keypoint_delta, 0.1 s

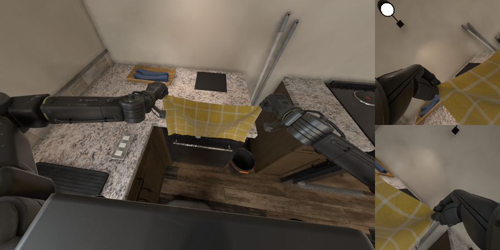R 308 371 360, 0 84 55, 0 -55 84, 0, tips 14 39 104, 19 44 106, 5 39 104, -10 39 102, -24 40 92. L -97 370 423, 17 83 53, -25 55 -80, 0, tips 11 -50 97, 18 -43 104, 2 -45 104, -10 -41 102, -23 -43 92. Base. Head 6 54. Camera 1543, 0 81 58, 100 0 0

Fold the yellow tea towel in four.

R500509507497502495497503496t504533478i496476488m499493496r500500500l500500500 L499508502497505495497506495t506486491i499514493m501508496r500500500l500500500 B500500500
